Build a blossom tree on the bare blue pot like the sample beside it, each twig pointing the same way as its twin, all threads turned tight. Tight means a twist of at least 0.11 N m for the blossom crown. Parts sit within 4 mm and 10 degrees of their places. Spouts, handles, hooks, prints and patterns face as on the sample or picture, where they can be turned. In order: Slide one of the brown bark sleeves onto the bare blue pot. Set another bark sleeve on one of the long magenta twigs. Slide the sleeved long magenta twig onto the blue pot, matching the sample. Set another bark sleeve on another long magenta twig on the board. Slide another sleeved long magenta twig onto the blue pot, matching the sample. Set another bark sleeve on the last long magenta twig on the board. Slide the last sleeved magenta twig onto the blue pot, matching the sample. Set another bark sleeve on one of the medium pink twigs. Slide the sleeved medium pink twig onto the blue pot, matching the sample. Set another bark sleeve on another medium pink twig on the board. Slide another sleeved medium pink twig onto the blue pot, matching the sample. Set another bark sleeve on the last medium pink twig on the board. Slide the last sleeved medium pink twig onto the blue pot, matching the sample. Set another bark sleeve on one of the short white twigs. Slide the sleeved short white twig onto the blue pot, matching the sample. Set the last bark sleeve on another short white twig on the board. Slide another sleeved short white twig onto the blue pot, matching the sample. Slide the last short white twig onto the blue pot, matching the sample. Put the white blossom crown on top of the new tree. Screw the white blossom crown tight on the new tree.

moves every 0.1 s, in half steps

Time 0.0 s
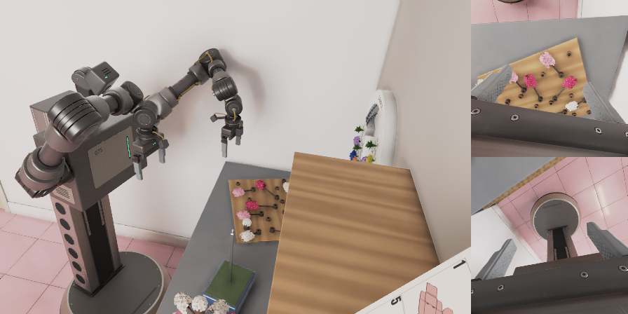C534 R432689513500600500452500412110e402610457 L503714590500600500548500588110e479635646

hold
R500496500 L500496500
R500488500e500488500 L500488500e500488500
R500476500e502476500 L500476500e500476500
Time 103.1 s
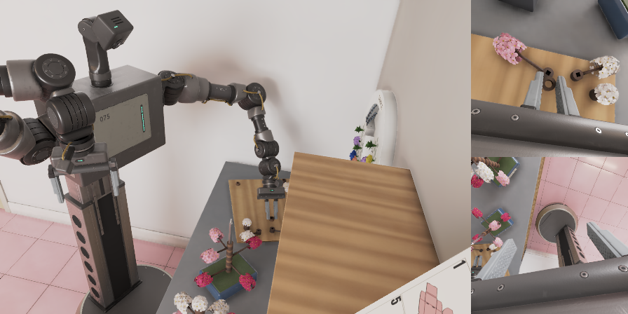C534 R418642418500600500404500472110e358568398 L548760533507574433400500490020e522659614

L500500500
hold
hold
L500502492
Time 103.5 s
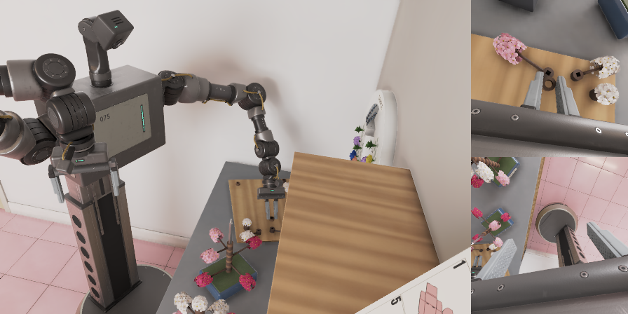C534 R418642418500600500404500472110e358568398 L548760533506574433400500491020e522659614

L501508481
L503518470
L504524466
L502524475
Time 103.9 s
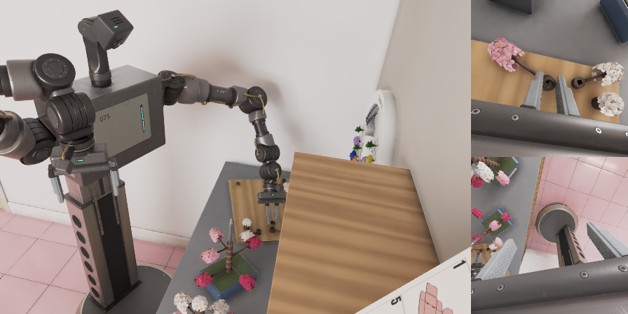C534 R418642418500600500404500472110e358568398 L548763527506574433400500491020e523662609

L501520489
hold
L500504502500500500510
L499502502500500500507
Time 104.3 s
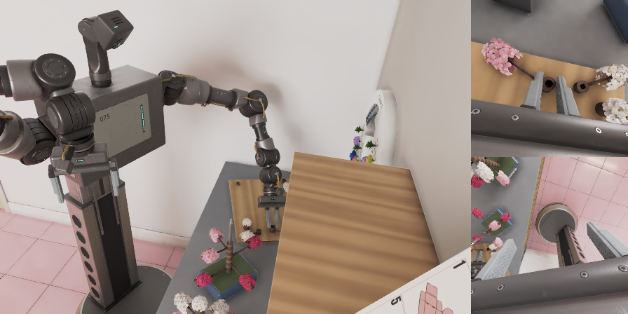C534 R418642418500600500404500472110e358568398 L548765526506574433400500491020e524664607

L498502500
hold
L500498500500498500500
L500500500500490500500e502496500
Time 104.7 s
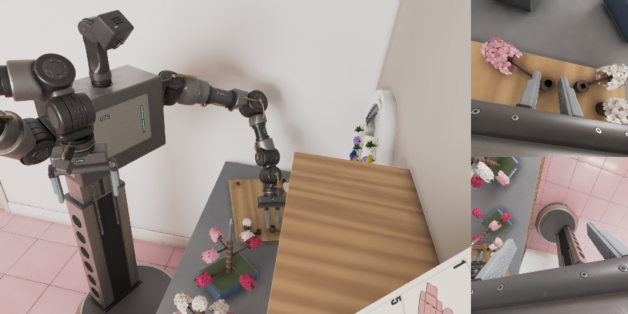C534 R418642417500600500404500472110e358568398 L548766526507574433400500490027e523664607

L502502500500478500500
L502504500500462500500
L502506501500450500500
L500508502500456500500
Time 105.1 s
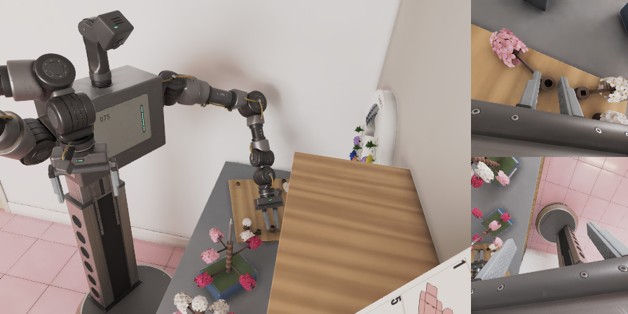C534 R418642418500600500404500472110e357568399 L549766526522574437406500467027e522666608

L500510502500470500500
L502506500500486500500
L502504500500494500491
hold
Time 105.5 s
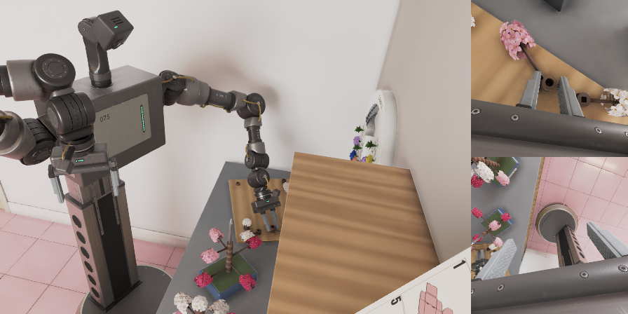C534 R418642418500600500404500472110e357568399 L549768526531574441411500454026e521668608

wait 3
L500500500500500500496
hold
hold
L500488500
L498470499
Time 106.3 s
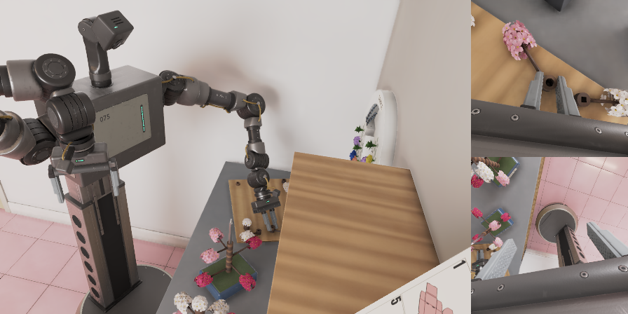C534 R418642418500600500404500472110e357568399 L549767526531574441411500454020e521668608

L494442493500502500500
L485422481500506500500
L468410461500514500500
L452408440500520500500
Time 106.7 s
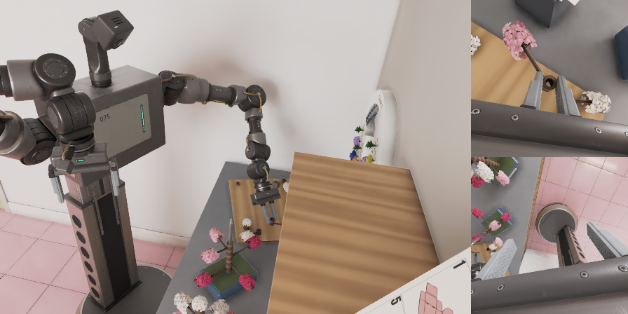C534 R418642418500600500404500472110e357568399 L546753522529574439410500457020e522660613

L443410428500524500500e518462483
L440412424500526500500e522464472
L438414425500526502500e524464465
L438414425500526502500e525466459
